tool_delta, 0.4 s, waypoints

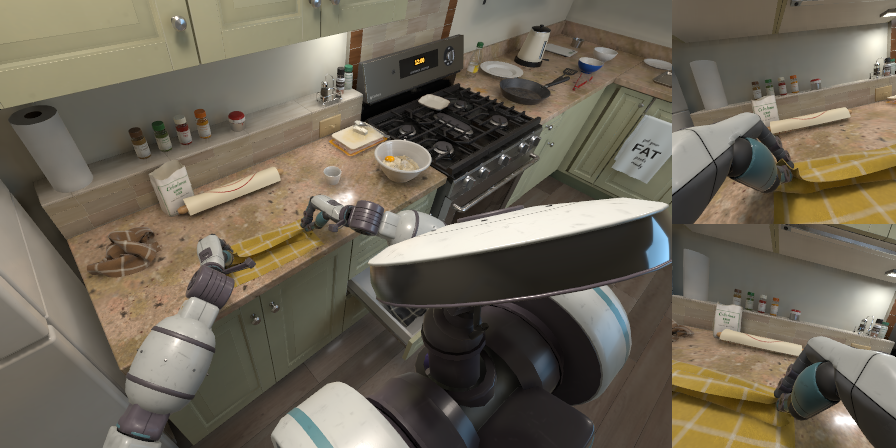R -58 820 815, -49 86 11, -42 -35 84, 0, tips 19 49 154, 30 62 155, 6 62 155. L -285 819 673, 12 84 52, 62 35 -70, 0, tips 23 -55 153, 32 -68 156, 6 -58 154. Base. Camera 1796, 3 71 71, 100 -4 0

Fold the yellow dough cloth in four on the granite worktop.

R499484495496499500501t507537483i498475488m501488493 L499512499504500500500t503468484i496527488m501510495 B500500500
